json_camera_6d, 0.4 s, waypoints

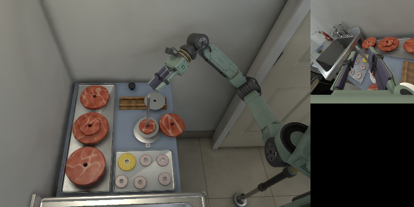R 7 -71 973, -68 73 -7, -50 -39 78, 33. Base. Camera 1089, 4 -54 -84
{"arm": {"position": [0.007, -0.071, 0.973], "rotation": [-0.544, -0.560, -0.625, -0.496, -0.386, 0.778], "gripper": 0.033}, "base": [0.000, 0.000, 0.000]}

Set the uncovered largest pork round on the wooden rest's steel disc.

{"arm": {"position": [-0.017, -0.070, 0.892], "rotation": [-0.611, -0.691, -0.387, -0.287, -0.261, 0.921], "gripper": 0.033}, "base": [0.000, 0.000, 0.000]}
